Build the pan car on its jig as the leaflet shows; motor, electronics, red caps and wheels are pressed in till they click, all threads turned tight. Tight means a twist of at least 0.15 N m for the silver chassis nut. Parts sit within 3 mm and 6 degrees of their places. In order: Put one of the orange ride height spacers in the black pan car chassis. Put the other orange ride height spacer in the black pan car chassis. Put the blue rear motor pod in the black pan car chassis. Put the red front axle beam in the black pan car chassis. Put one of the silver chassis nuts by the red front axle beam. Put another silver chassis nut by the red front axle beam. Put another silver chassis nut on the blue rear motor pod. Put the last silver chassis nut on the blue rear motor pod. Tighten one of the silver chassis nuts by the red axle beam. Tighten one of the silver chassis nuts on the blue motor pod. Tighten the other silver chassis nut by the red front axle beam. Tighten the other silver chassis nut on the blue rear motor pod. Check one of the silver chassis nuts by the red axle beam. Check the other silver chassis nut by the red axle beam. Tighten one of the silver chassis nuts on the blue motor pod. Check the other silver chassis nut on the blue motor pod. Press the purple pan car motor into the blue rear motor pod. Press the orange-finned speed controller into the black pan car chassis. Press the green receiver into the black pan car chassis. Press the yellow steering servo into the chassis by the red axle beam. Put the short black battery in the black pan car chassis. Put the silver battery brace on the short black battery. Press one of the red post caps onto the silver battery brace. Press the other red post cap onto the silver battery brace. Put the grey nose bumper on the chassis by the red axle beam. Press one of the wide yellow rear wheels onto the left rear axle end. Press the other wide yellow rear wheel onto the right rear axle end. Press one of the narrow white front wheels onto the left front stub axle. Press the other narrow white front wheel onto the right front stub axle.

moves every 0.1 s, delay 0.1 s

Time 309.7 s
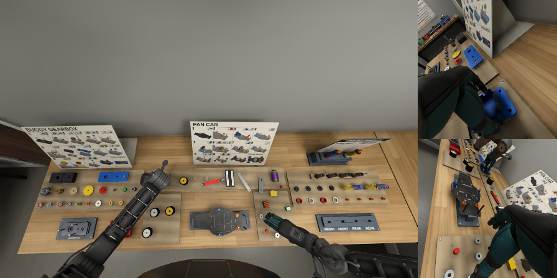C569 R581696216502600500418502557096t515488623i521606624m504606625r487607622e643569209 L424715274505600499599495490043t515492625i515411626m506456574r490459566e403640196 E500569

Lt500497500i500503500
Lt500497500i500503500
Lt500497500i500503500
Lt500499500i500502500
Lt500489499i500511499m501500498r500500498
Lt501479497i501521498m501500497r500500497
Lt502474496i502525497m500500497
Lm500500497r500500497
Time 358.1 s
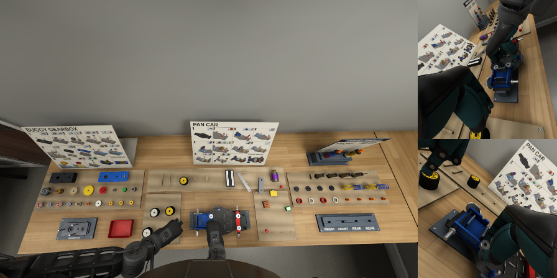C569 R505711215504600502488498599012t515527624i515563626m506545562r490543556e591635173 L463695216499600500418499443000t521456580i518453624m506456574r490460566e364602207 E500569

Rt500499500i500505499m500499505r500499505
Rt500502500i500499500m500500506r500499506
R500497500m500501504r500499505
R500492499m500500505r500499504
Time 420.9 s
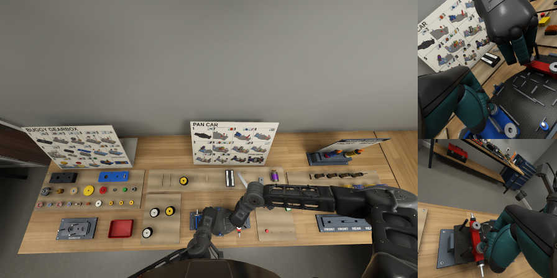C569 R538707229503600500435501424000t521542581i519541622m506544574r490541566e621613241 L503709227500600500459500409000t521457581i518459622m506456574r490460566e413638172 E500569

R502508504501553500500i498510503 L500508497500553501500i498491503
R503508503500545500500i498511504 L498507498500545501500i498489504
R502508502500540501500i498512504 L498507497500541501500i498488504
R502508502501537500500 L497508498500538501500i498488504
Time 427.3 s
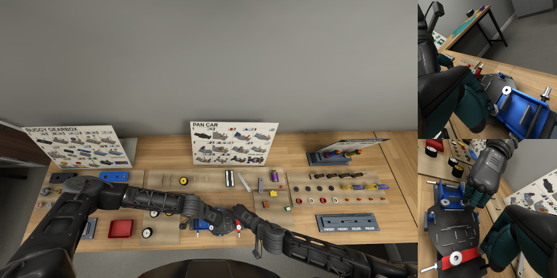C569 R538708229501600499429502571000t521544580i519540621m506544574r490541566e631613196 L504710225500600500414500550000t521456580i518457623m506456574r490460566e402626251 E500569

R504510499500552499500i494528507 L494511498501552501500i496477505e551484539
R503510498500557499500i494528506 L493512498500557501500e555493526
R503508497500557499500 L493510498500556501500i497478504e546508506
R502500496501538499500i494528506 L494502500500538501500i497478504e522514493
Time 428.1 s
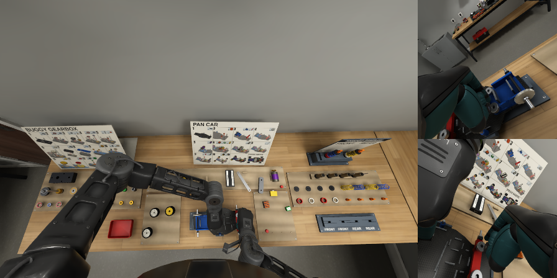C569 R537703228501600499518501598000t521544580i514567628m506544574r490541566e608621166 L502705227499600500493500600000t521456580i515437628m506456574r490460566e426619269 E500569

Ri502487498 Li502512497
Ri501491498
hold
Ri501494498 L500501500
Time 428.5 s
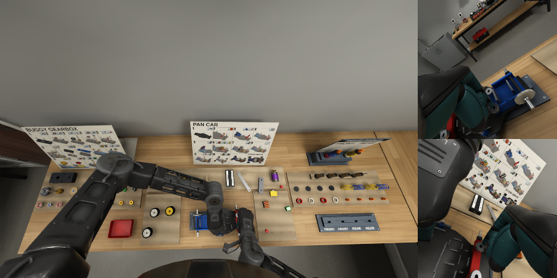C569 R538703228501600499519500598000t521544580i516553626m506544574r490541566e608621166 L502705227499600500493500600000t521456580i517454624m506456574r490460566e426619269 E500569

R500501500
L500501500
Ri500498500
R500501500
Ri500500501
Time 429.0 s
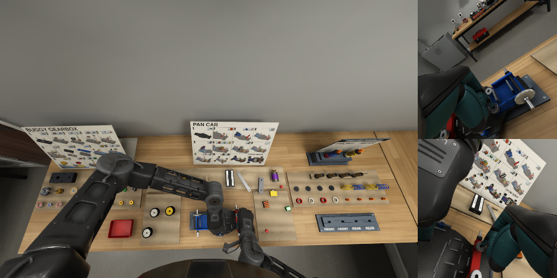C569 R538705227501600499519500598000t521544580i517548624m506544574r490541566e609623165 L502707226499600500493500600000t521456580i518454624m506456574r490460566e427621267 E500569

R500501500500487500500 L500501500500487499500
R500501502500463500500e540485535 L500502500500464499500
R501501503500446500500 L499502501500447500500
R501500502500441500500 L499500502500442500500
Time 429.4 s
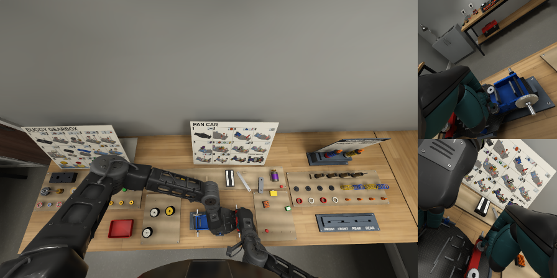C569 R538705227502600499495501600000t521544580i517548624m506544574r490541566e616620171 L502708226500600501471499596000t521456580i518454624m506456574r490460566e420622265 E500569

R500500500500445501500 L499500500499445499500
R500500500500453501500 L499500500500453499500
R500500500500459501500 L500500500500459499500
R499500500500462501500 L500500500500463499500
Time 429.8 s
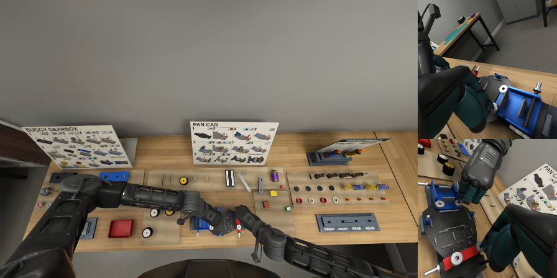C569 R540705228502600500427502569000t521544580i517548624m506544574r490541566e631611192 L502708226499600500412499548000t521456580i518454624m506456574r490460566e400626249 E500569

R499501501500466501500 L499501500500466499500
R500501501499468500500 L499501500501468500500
R500500500499469500500 L499501500501469500500
R500500500500469500500 L500500500501469500500
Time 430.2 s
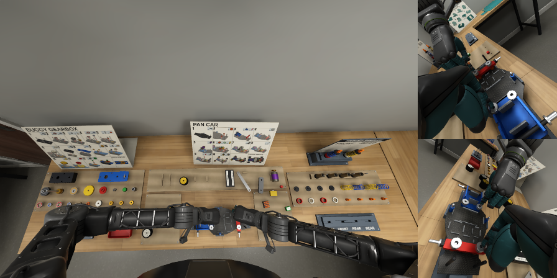C569 R540705229502600500405502531000t521544580i517548624m506544574r490541566e635607210 L502708226500600499400500505000t521456580i518454624m506456574r490460566e392633227 E500569

R499500500500467500500 L499501500501467500500
R499500500499465500500 L499501499500466501500
R499500500499465500500 L500500499500465501500
R499500500500459500500 L501500499501458500500e524506440
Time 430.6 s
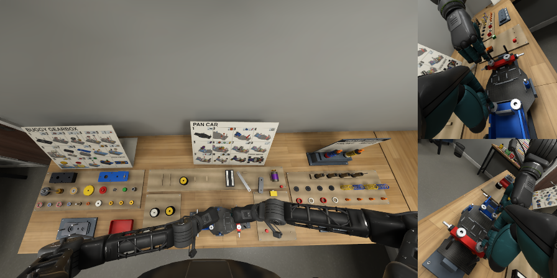C569 R539705230502600500402502480000t521544580i517548624m506544574r490541566e632604228 L502708226500600499411499454000t521456580i518454624m506456574r490460566e393637204 E500569

R498500499500449500500 L500500498501449500500
R498500499500442500500 L500500499500443500500e549503433
R499500499499440500500 L500500499500440501500
R499500499499439500500 L501500499500439501500e567500453
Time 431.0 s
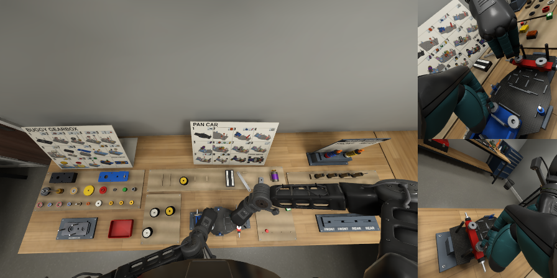C569 R538705230501600501437502422000t521544580i517548624m506544574r490541566e622606247 L502707225501600499461499408000t521456580i518454624m506456574r490460566e407639178 E500569

R499500499500439500500 L501500498500439501500
R499506498500454500500 L500506500500454501500
R500515496500478499500 L500515501500477501500
R499516496 L499516503
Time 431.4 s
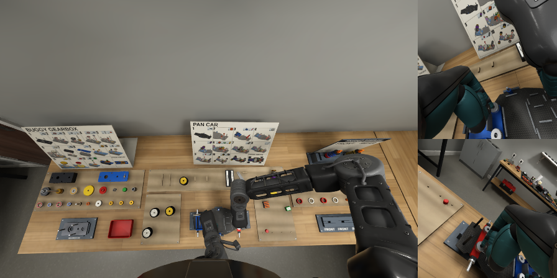C569 R537704231501600500512500401000t521544580i517548624m506544574r490541566e602608264 L501706226501600500539499408000t521456580i518454624m506456574r490460566e431636164 E500569

R499512500i499505502 L500512501
R498511503501516501500i499506503 L501511500499516500500i499493502
R497511505501539501500i498508504 L503511501499540501500i499492503e456508521
R497510506501556501500i498510504 L503511501499557501500i498491503e439508534
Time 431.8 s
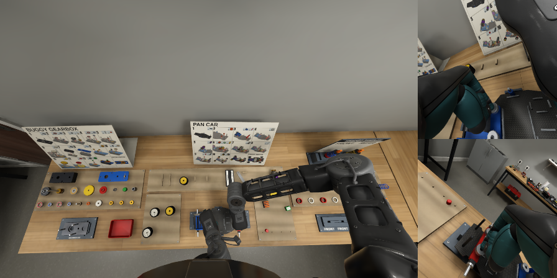C569 R538708227502600499510499400000t521544580i519540621m506544574r490541566e603611262 L502710226501600501538500407000t521457581i518458622m506456574r490460566e432638163 E500569

R498510507501562500500i498509504 L504511500499562501500e438505544
R499511506501561500500i498509503 L504511497500561501500i498488504e444502553
R500511506501559500500i498510503 L504511496500559500500i498486505e453500562
R503510507501553500500i498512505 L503511495499553501500i498485505e464498564
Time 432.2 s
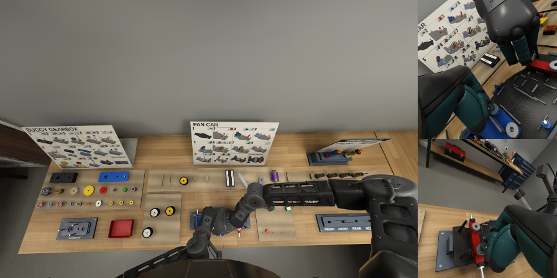C569 R537708228502600500434501425000t521543581i519538620m506544574r490541566e621608246 L503710227500600501457501410000t521457581i519460622m506456574r490460566e407640180 E500569

R504509506500544500500i497516507 L502511495499544501500i497484505e476497559
R505509504500537500500i496518507 L500511495500537501500e485495554
R504509503501534501500i497517506 L499511495500534501500i497482506
R503509502501533500500i496520507 L499511495500534501500i497480506
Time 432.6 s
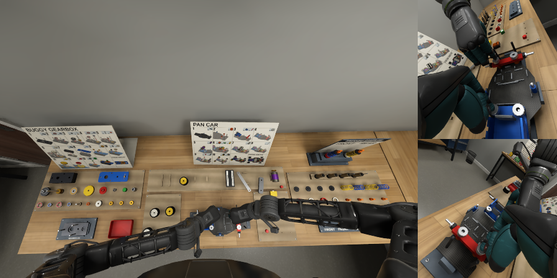C569 R537708229502600499403502475000t521543580i519537620m506544574r490541566e630607229 L504710227500600500414500449000t521457581i519461621m506456574r490460566e395638205 E500569

R503510502501533500500i496522506e504509458 L499511495500533501500
R503510501501533500500i496523507e501508463 L498510495500533501500i496477507
R504510501500533500500i495524507e498509463 L498511495500533501500
R504510501500535500500i495525507e495511458 L498511495500535501500i496475507
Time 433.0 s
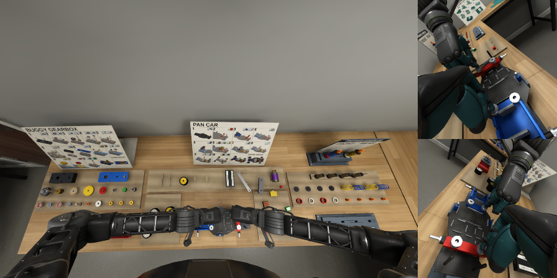C569 R538708229502600499403502526000t521543581i519538621m506544574r490541566e633609212 L504710226500600500400500500000t521457581i519460621m506456574r490460566e395634228 E500569

R504510500501537500500i495526507e491513454 L497511496500537501500i496476507
R503510500501538500500i495527507e486515454 L495511496501538501500i496473507
R503510500500542500500i495528507e480518453 L495511497501542501500i495472507e539477553
R502510500500549499500i495529507e472522450 L494511497501548501500i495472507e548480546
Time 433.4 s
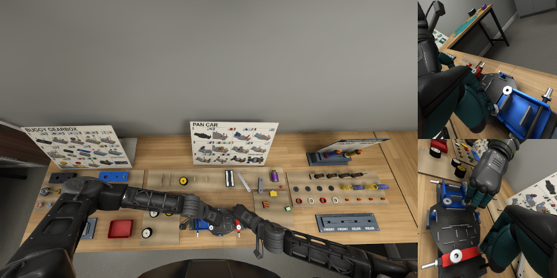C569 R538706230502600499427502569000t521543581i519540621m506544574r490541566e629611196 L504708227500600500413500549000t521456580i518459621m506456574r490460566e403624255 E500569

R502510499501554499500i495530507e462526447 L494511498500553501500i495470507e553486535
R502510499501558499500i495530506e451528446 L494511498500558501500i496473507e553497520
R502506497501552500500i495528506e452523453 L494507499500552500500i495469506e539511501
R500498496501531500500i495528506e471511472 L495499502500530500500i496475506e514512493
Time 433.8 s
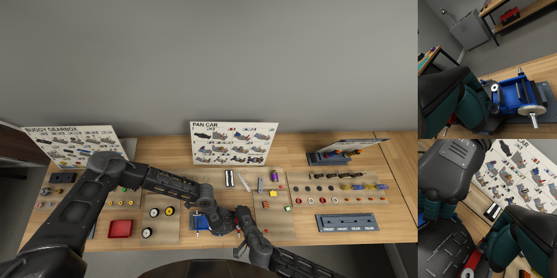C569 R538708229501600498491502600000t521543581i518541622m506544574r490541566e617621175 L504710225499600500468500595000t521456580i518454622m506456574r490460566e424619269 E500569

R500492497i495529505 L496493502500511500500
Ri496522502 Li498489502
R502497500i501494499 L501497501i502512499
Ri502485497 Li503517497
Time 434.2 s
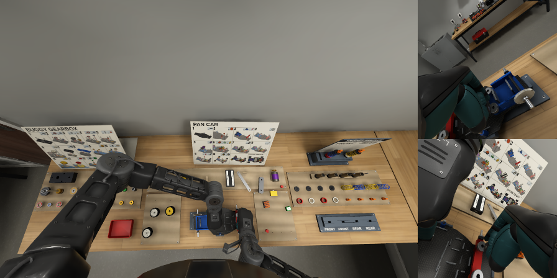C569 R537703228501600499518501598000t521544580i514566628m506544574r490541566e609621169 L502705227500600500494500600000t521456580i514431628m506456574r490460566e427619269 E500569

Ri502484497 Li502513498
R500500501500492500500i501492498 L500500500500491500500i501510498
R501500502500469500500 L500501500500468500500
R501500502500450500500 L499501501500449500500
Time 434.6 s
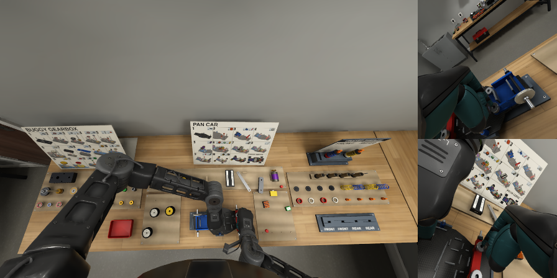C569 R537703228501600499514501599000t521544580i517549625m506544574r490541566e611621170 L502705227500600500490500599000t521456580i517450625m506456574r490460566e425619269 E500569

R501500502500442500500 L499501501500441499500i500501500
R500500501500444500500 L499500500500443499500i500501500
R500501500500451501500 L499500499499451499500i500500501
R500500500500457501500 L500500500500457499500
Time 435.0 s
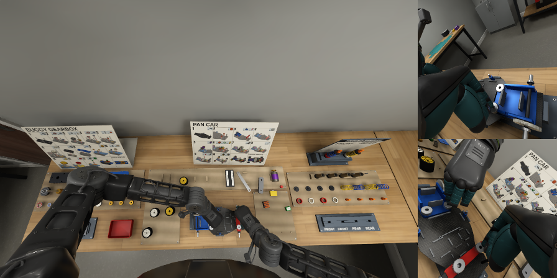C569 R538703229503600499443502582000t521544580i517548625m506544574r490541566e628611189 L501706227499600500423499564000t521456580i517452625m506456574r490460566e404622257 E500569

R500500501500460501500 L499501500500461499500
R500500501499464500500 L499501500500464500500
R499501501499467500500 L499501500501467500500
R499501500499468501500 L499500500501468500500
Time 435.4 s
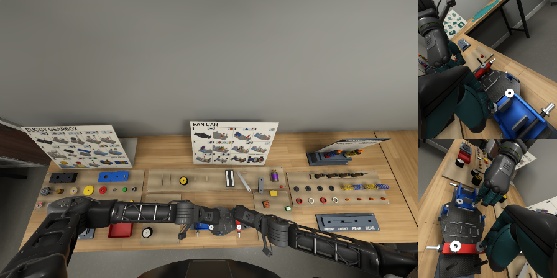C569 R539703230503600500407503538000t521544580i517548625m506544574r490541566e634605206 L501706227499600499401500512000t521456580i517453624m506456574r490460566e393629235 E500569

R500501499500468501500 L499500499501469500500
R500500500500468500500 L500501500501468500500
R499500500499467500500 L500501500501466500500
R498500500499466500500 L499501499500466500500
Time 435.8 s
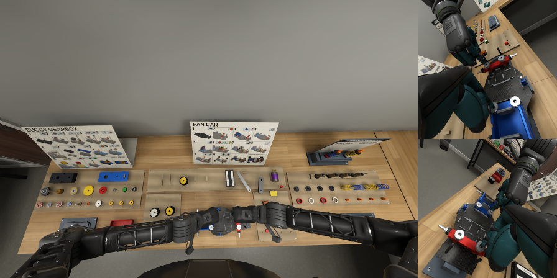C569 R539703231502600501400502494000t521544580i517548625m506544574r490541566e633603223 L501705227500600499406500466000t521456580i517453624m506456574r490460566e391634212 E500569

R499500500500460500500 L500500499500461501500e521506444
R498500499500452500500 L500501499500452501500
R499500499499445500500 L501500499501445501500e546504436
R499500499499441500500 L500501498501441501500
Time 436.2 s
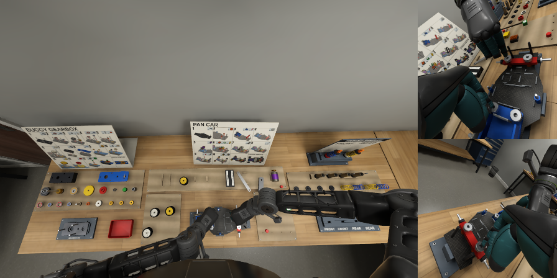C569 R539705230502600501414502448000t521544580i517548625m506544574r490541566e626605241 L502707225500600499432499426000t521456580i517453624m506456574r490460566e401638186 E500569

R499500500500440500500 L501500499501439501500e564500451
R499500499500439500500 L501500498500439500500
R499504498500450500500 L500503500500450501500
R499513497500473500500 L499513502500473501500
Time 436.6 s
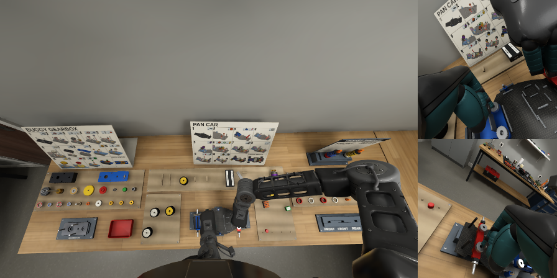C569 R538705230501600501493501400000t521544580i517548625m506544574r490541566e608608260 L502707225501600500521499402000t521456580i517453624m506456574r490460566e425638165 E500569

R500517496 L499517503
R499512497500499500500
R499511501501511500500e506503495 L501511499499511500500
R498510503501535500500i499505502e527500482 L503511500499535501500i499493502
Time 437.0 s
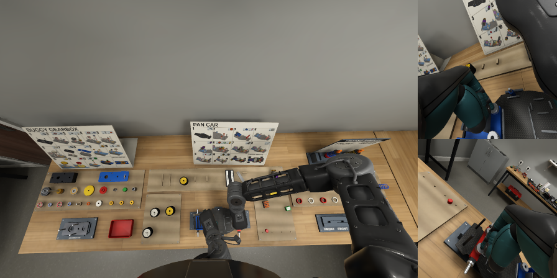C569 R538708228501600500517499401000t521544580i518543623m506544574r490541566e601611263 L501710226500600501544501410000t521456580i518458623m506456574r490460566e434638163 E500569

R497510505501554500500e543498467 L503511500499554501500i499492503e442508531
R498510505501561500500i499507503e547497457 L504511499499561501500e436505543
R499510506501561500500e543495455 L504511498499561500500i498490503e442502552
R501510506501559500500i498509503 L503510496499560501500i498488504e450500559
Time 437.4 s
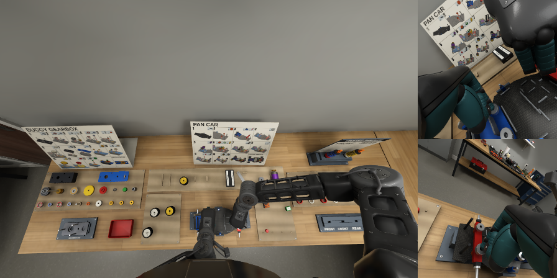C569 R537708228502600500455501411000t521543580i519541622m506544574r490541566e616609252 L502710227500600500482500402000t521457581i519459622m506456574r490460566e414640174 E500569

R502510505501555500500i498510504 L502510494500555501500i498486505e460498564
R504509504501547500500i498511504 L501510495500546501500i498486505e473496560
R504510503500539500500i498512504 L500510495499539501500i497484505
R504510502500536500500i497513505 L500510495499536501500
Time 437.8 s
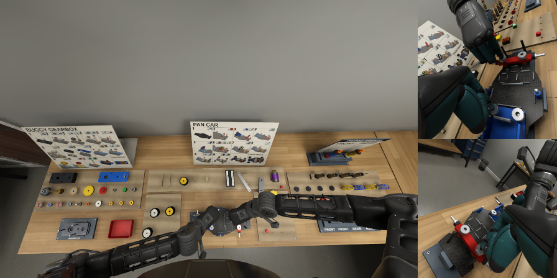C569 R536706230502600500408502461000t521543581i519541622m506544574r490541566e628605235 L502708228500600501423501436000t521457581i519459622m506456574r490460566e396637200 E500569

R505510502501534500500i497514505 L499510495500534501500i497483505
R506510501501533500500i497516505e504508457 L499510495500533501500i497482506
R506509500500532499500i497518506e502507460 L498510495500533501500i497480506
R505509499500532499500i496521506e498509458 L498510496500533501500
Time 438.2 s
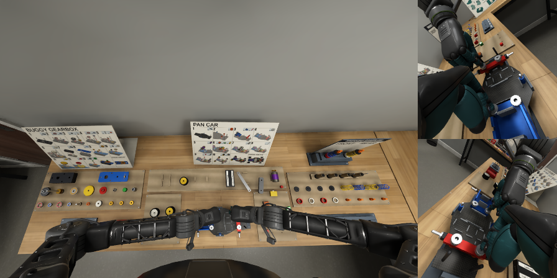C569 R537708230502600500401502514000t521543580i519540622m506544574r490541566e633609216 L504710226500600500401500486000t521457581i518459622m506456574r490460566e394635221 E500569

R504510499500534499500i496522506e495511454 L497510495500534501500i496478506
R504510499500537500500i496520506e491513452 L497510496500536501500i496477506
R504510499500538500500i496521506 L496510496500537501500i496476506
R504510498500541499500i496524506 L496510496500540501500i496478506
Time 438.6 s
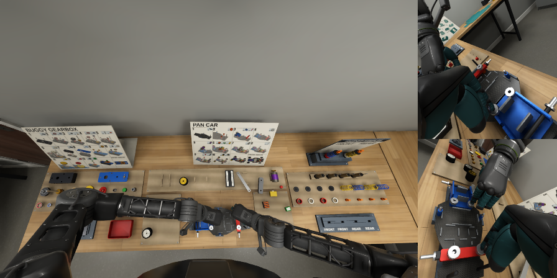C569 R538708230502600499418502557000t521544580i518542622m506544574r490541566e631612199 L504710226500600500406500534000t521456580i518459622m506456574r490460566e400629245 E500569

R504510497500547499500i495525506 L496511496500547500500i496478506
R504510497500553499500i495526506e462522444 L495511497501553500500i496476506
R503510498501558499500e450525444 L494511498501557501500i496474506e554494523
R503508498501555499500i496525505e445523450 L494509498500555501500i496473506e541511501
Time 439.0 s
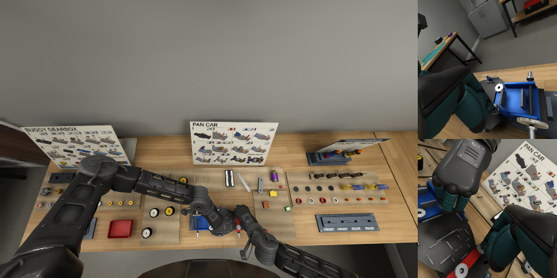C569 R537706230501600498459502591000t521544580i518543623m506544574r490541566e621616179 L503708226500600500437500578000t521456580i518458622m506456574r490460566e417617268 E500569

R501500495500535499500 L494500500500535500500e518514492
R500493496500514499500i496526505 L494493502i496477504e500506495
R501493500 L497494501500503500500i497480503
R502495500i500498500 Li501509499
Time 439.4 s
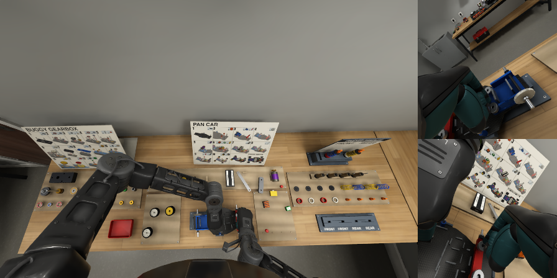C569 R537705228501600498518502598000t521544580i516557627m506544574r490541566e607621165 L502707227500600500493500600000t521456580i515438628m506456574r490460566e426619269 E500569

Ri502489498 Li503518497
Ri502488498 Li502516497
R500501501501494500500i502490498 L500500500500494500500
R500502501501473500500 L500501500500473500500i501505499
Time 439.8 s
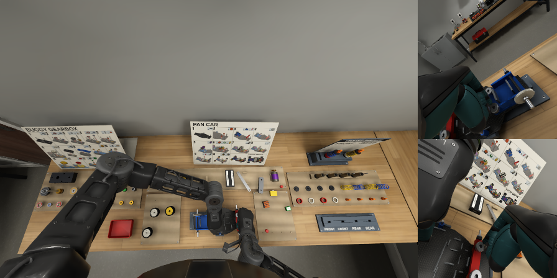C569 R538703228502600499519501598000t521544580i516553626m506544574r490541566e607621165 L502705227500600500494500600000t521456580i516447626m506456574r490460566e426619269 E500569

R500502502501452500500i500496499 L499502500500452500500i501504499
R500501502500443501500 L498502501500444500500
R500500501500444501500 L499500500500445499500
R500500501500450501500 L500500500500451499500
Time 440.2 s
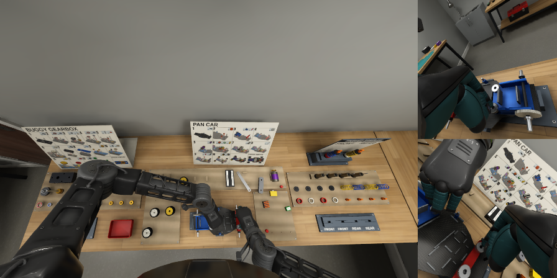C569 R539705228502600500464501593000t521544580i517548625m506544574r490541566e623616178 L502708226499600500441499581000t521456580i517451625m506456574r490460566e411623261 E500569

R500500500500457500500 L500500499500457499500
R500500501500461500500 L499501500500461499500
R500500500500464500500 L499501500500464499500
R500501501499466501500 L499501500501466500500
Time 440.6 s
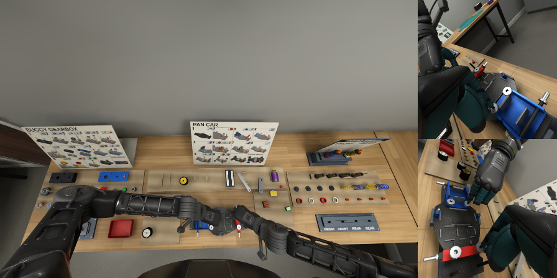C569 R539705228503600500415502552000t521544580i517547624m506544574r490541566e633609198 L502707226499600499404499529000t521456580i517452625m506456574r490460566e396629241 E500569

R500501500499468500500 L499500500501468500500
R500500501500469500500e499495538 L499501500501468500500
R499500500500467500500 L499501500501467500500
R499500500499465500500 L500501499500466500500
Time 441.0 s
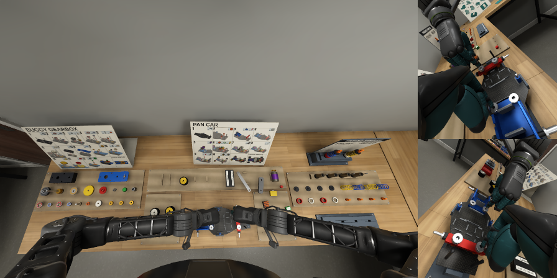C569 R540705229502600501400502509000t521544580i517547624m506544574r490541566e634606215 L502707226499600500402499482000t521456580i517452625m506456574r490460566e392635218 E500569

R498500500499464500500 L500500499500465500500
R499501500500459500500e485504537 L500500499501459500500e521507441
R499500498500450500500 L500501498501450501500
R498500499499442500500 L500500499500442501500
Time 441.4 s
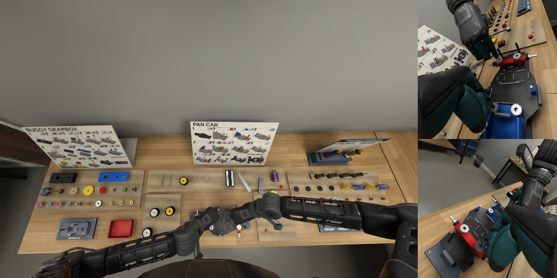C569 R538703231502600501406502466000t521544580i517547624m506544574r490541566e629604233 L501706227500600499419499442000t521456580i517452625m506456574r490460566e395636196 E500569

R498500500499439500500 L500500498500439500500e558502438
R498500499500439500500 L500500498501438501500
R499500499500439500500 L501500499501438501500e571499463
R500504498500450499500 L502504499500450501500
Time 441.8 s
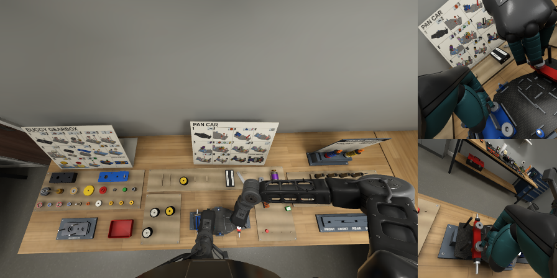C569 R537703231501600501471501404000t521544580i517547624m506544574r490541566e615609251 L501705226500600500499500400000t521456580i517452625m506456574r490460566e417637170 E500569

R500513497501473499500 L500513502500473501500
R500517495 L499517503
R500511497500499500500 Li500501500
R500510501500511500500i499506502 L502511498499512500500
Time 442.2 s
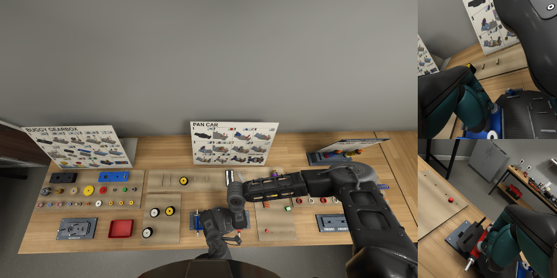C569 R538708228501600501517500402000t521543580i518542623m506544574r490541566e604615258 L501710226499600501545501410000t521456580i518457623m506456574r490460566e434638164 E500569

R498510502500535500500i499508503 L503511498499535500500i499494502
R498510502500554500500i498509503e539496467 L503511498499554501500i498491503e442506529
R498510503501561500500i498510504e542492460 L503511498499561501500i498490504e437505542
R499509505500562500500i498512504e539491457 L503511498499562501500i498489504e442502552
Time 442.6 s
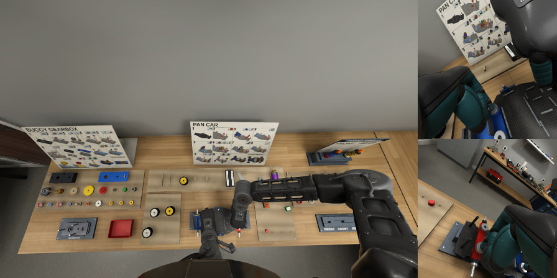C569 R538708228501600500476500403000t521543581i519540622m506544574r490541566e613613251 L502710227500600501504501400000t521457581i518459622m506456574r490460566e420640169 E500569

R500509505500561500500i498513505 L503510496499561501500i498487504e450500561
R502509505500557500500i498513505 L502510494499557501500i498489504e460497566
R503509503500548500500i497514505 L500510494499548501500i498487505e472495563
R504509502500540500500i497513505 L499510494500541501500i497486505e482494559
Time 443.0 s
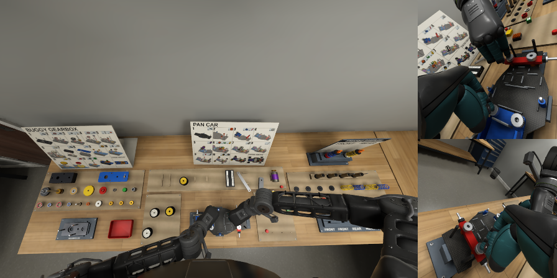C569 R536706230502600500416502446000t521544580i519539621m506544574r490541566e627607234 L502708229500600500434500425000t521456580i519460621m506456574r490460566e398637195 E500569

R503509501500537500500i497515505 L498510494500537501500i497485506e490493557
R503509501500535500500i497517505 L497510494500535501500i497483506
R504509500499534500500i496521506e502507458 L497510495500533502500i497482506
R505509499499533500500i496524507e500506462 L497510495500533501500
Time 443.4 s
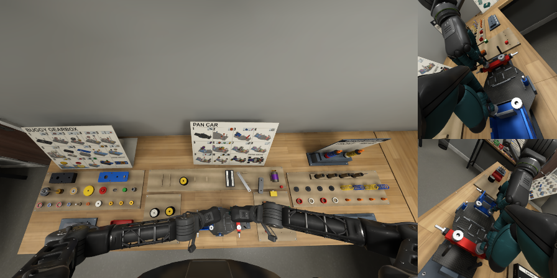C569 R537706231502600501400502506000t521544580i519539621m506544574r490541566e631608217 L503708228501600500402501478000t521456580i519460621m506456574r490460566e393634219 E500569

R504508498500532500500i496524508e497507466 L497510496500533501500i497482506
R503509498500535500500i495526508e494510463 L497510496500535501500i497481506
R502509498500538500500e489513457 L496510496500537501500i496478506
R502509498500539500500i496524506 L495510497500539501500i496475506
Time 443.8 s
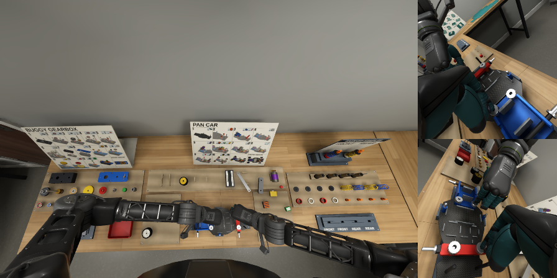C569 R538708230502600500410502543000t521544580i518541621m506544574r490541566e632611202 L504710226500600500402500519000t521456580i518459622m506456574r490460566e398630241 E500569

R501509498500544501500 L494510497501544501500i496474506e543476555
R501509498500550501500 L494511497501550501500i496474506e550481545
R501508497500555501500i496522507 L495511497500555501500
R500508497500559501500i495525508e446526445 L494511497500559501500e553501515
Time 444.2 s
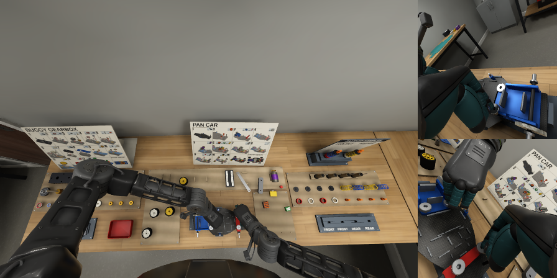C569 R539709229502600500457501590000t521544580i519542620m506544574r490541566e624617182 L504710225500600500436500577000t521456580i518456623m506456574r490460566e414620265 E500569

R499502496500549500500i497517507 L494506499500548500500i496476505e533513497
R498493495500526500500i497516507 L494497501500525500500i496476504e509511493
R498490498i498512505 L495493501
R500492502 L498494500i499492501
